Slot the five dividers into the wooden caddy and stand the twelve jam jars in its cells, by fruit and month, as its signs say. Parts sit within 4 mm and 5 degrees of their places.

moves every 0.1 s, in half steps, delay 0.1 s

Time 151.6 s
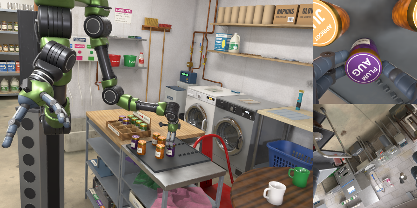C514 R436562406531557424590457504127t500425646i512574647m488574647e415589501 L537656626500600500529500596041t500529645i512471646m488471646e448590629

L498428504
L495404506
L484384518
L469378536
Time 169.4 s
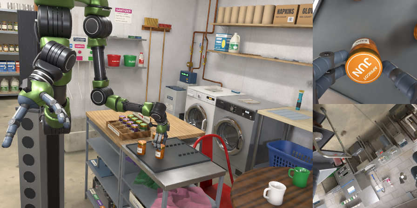C514 R436562406531557424590457504127t500425646i512574647m488574647e415589501 L521656616500600500548500588043t500530645i512470646m488470647e432593632

Lt500485496i500512497m500513497
hold
hold
L498482501
L498460504
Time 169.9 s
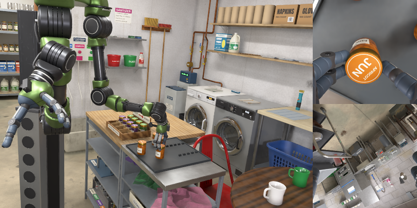C514 R436562406531557424590457504127t500425646i512574647m488574647e415589501 L521656616500600500548500588041t500529645i512471646m488471646e432593632

L494430509500498500500
L485408520500494500500
L466398545500490500500
L446400570498488501500
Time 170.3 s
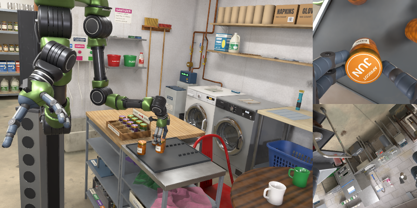C514 R436562406531557424590457504127t500425646i512574647m488574647e415589501 L520646618500600500547500588041t500529645i512471646m488471646e431593632

L430414593498484501500
L419432608498482501500
L415450616500480500500
L411462621500480500500
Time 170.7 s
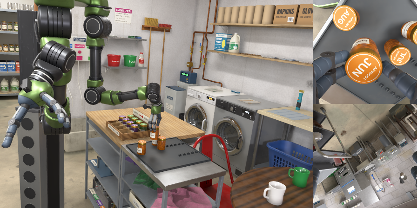C514 R436562406531557424590457504127t500425646i512574647m488574647e415589501 L509632632500600499539501592041t500529645i512471646m488471646e422593636

L411472621500480500500
L409478622501480502500
L409486622501478502500
L407490624501478502500
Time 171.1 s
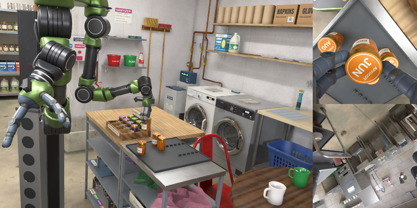C514 R436562406531557424590457504127t500425646i512574647m488574647e415589501 L495628651500600498529502596041t500529645i512471646m488471646e408592636

L407494624502476499500
L407496624502476499500
L406498625502476499500
L409500625501476502500
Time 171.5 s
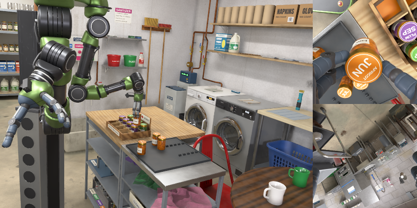C514 R436562406531557424590457504127t500425646i512574647m488574647e415589501 L481627670500600498516502599041t500529645i512471646m488471646e398590629

L407502626501476502500
L410502627501478502500
L408504628501478502500
L408506628503478501500
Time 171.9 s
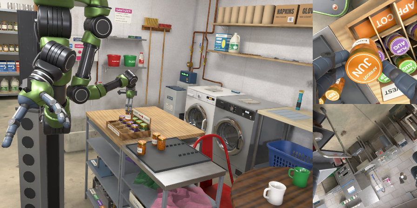C514 R436562406531557424590457504127t500425646i512574647m488574647e415589501 L466627689500600497503503600041t500529645i512471646m488471646e401589619

L408508628503480501500
L407510626502480499500
L407514626500482500500
L409520625501482502500
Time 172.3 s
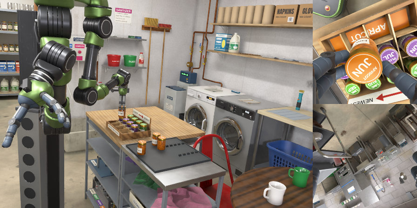C514 R436562406531557424590457504127t500425646i512574647m488574647e415589501 L452628709501600497492503600041t500529645i512471646m488471646e413591618

L418526611501486502500
L432530592501488502500
L453530563
L471526539
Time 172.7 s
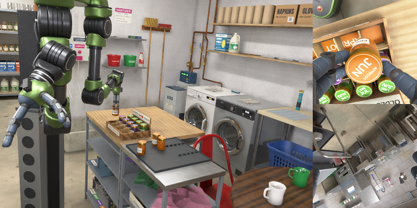C514 R436562406531557424590457504127t500425646i512574647m488574647e415589501 L439632726501600497484503599041t500529645i512471646m488471646e420593627

L486518519
hold
hold
hold
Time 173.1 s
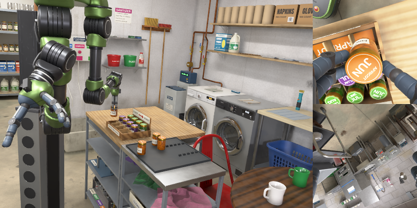C514 R436562406531557424590457504127t500425646i512574647m488574647e415589501 L437635729501600497483503599041t500529645i512471646m488471646e422593630

hold
L498526501503498501500
L497556499
L499584498503500501500
L499592498
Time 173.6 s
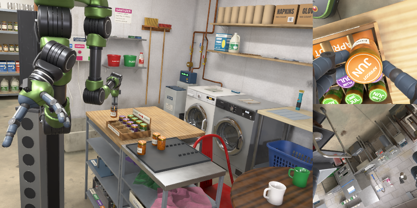C514 R436562406531557424590457504127t500425646i512574647m488574647e415589501 L437639729500600498482502598041t500529645i512471646m488471646e421593629

L500584500
L498566501
L498544501
L498526501
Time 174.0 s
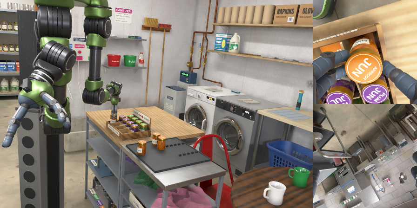C514 R436562406531557424590457504127t500425646i512574647m488574647e415589501 L437653729500600499483501599041t500529645i512471646m488471646e421593629

L497514499
L497508499t500489497i500509498m500509498
Lt500496499i500503499m500503499
Lt500501500i500499500m500499500
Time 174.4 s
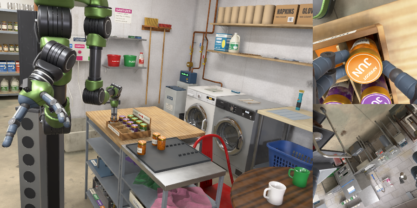C514 R436562406531557424590457504127t500425646i512574647m488574647e415589501 L437656729500600499483501599041t500529645i512471646m488471646e421593629

Lt500502500i500498500m500498500
Lt500503500i500497500m500497500
Lt500503500i500497500m500497500
Lm500497500
Lt500502500
Li500499500
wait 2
L498482501
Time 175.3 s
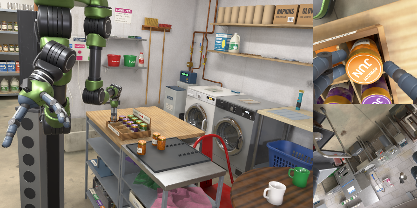C514 R436562406531557424590457504127t500425646i512574647m488574647e415589501 L437656729500600499483501599051t500535645i512467646m488466646e421593628

L500464500t500504500i500496500m500497500
L510440490
L525430476500502500500m500497500
L553438450500506500500
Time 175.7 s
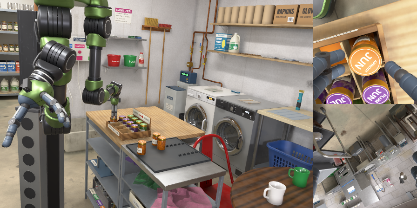C514 R436562406531557424590457504127t500425646i512574647m488574647e415589501 L437650728500600499483501599056t500538645i512464646m488464646e421593628

L577456425500510500500
L595474409499512498500
L602486401499512498500
L605492399499514498500
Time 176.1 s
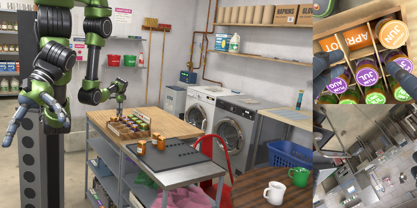C514 R436562406530557424590457504127t500425646i512574647m488574647e415589501 L450643717500600500488500599058t500538645i512463646m488463646e417592622

L605494399499514498500
L605496399499516498500
L604498397499516498500
L604500397499518498500
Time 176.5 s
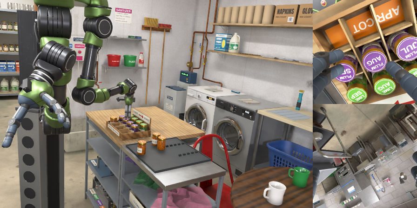C514 R436562406530557424590457504127t500425646i512574647m488574647e415589501 L467642701500600500496500600058t500538645i512463646m488463646e410591620

L607500398499518498500
L607500398499518498500
L607502398499518498500
L607502398497516499500
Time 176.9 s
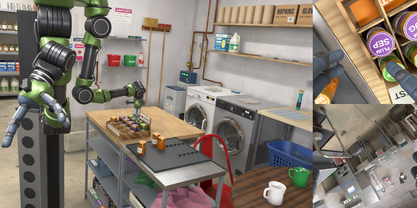C514 R436562406531557424590457504127t500425646i512574647m488574647e415589501 L484642684500600500506500600058t500538645i512463646m488463646e406591626

L608504400497516499500
L607504398497516499500
L607506398500516500500
L607508398500514500500
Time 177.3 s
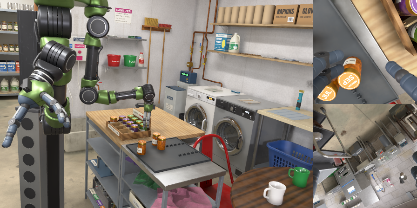C514 R436562406531557424590457504127t500425646i512574647m488574647e415589501 L501643668500600500515500599058t500538645i512463646m488463646e413593633

L604510400499514498500
L592512411497512499500
L576514427
L553516447497506499500
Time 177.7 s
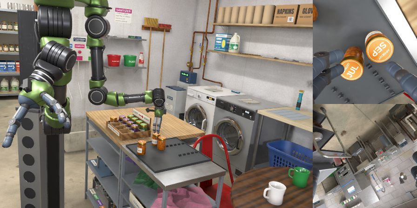C514 R436562406531557424590457504127t500425646i512574647m488574647e415589501 L518645653500600500522500598058t500538645i512463646m488463646e426593636

L534516467
L516512484
hold
hold
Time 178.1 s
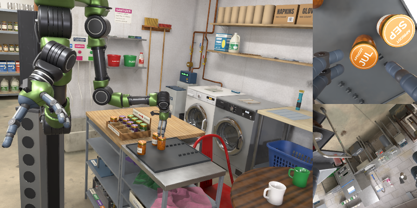C514 R436562406531557424590457504127t500425646i512574647m488574647e415589501 L523647647500600500524500597058t500538645i512463646m488463646e433593635

hold
L499516503
L499532503
L499544503502500499500
L499544503t500497500i500503500m500503500
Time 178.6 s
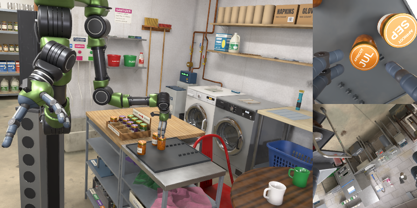C514 R436562406531557424590457504127t500425646i512574647m488574647e415589501 L524649647500600500524500597058t500538645i512463646m488463646e433593635

L497534502t500496500
L497524502t500497500
Lt500495500i500504500m500504500
L498506501t500500501i500501500m500501500
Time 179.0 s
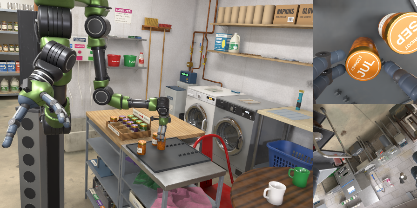C514 R436562406531557424590457504127t500425646i512574647m488574647e415589501 L524655647500600500524500597053t500535645i512465646m488466646e433593635

hold
Lt500497500i500503500m500504500
Lt500495500i500504500m500505500
Lt500495500i500504500
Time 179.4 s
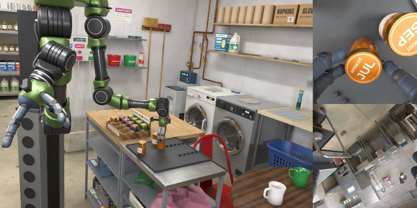C514 R436562406531557424590457504127t500425646i512574647m488574647e415589501 L524656647500600500524500597050t500534646i512467646m488467646e433593635

Lt500498500i500505500m500499500
Lt500497499i500501500m500502500
Lt500491498i500505499m500507499
Lt500485496i500510498m500512498
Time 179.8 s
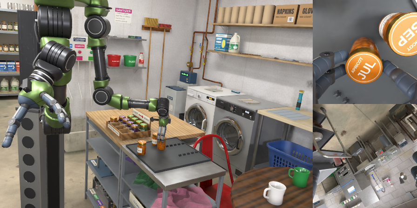C514 R436562406531557424590457504127t500425646i512574647m488574647e415589501 L524656647500600500524500597045t500531646i512470647m488469647e433593635

Lt500484495i500512497m500512497
Li500513497m500513497
Lt500485496
hold
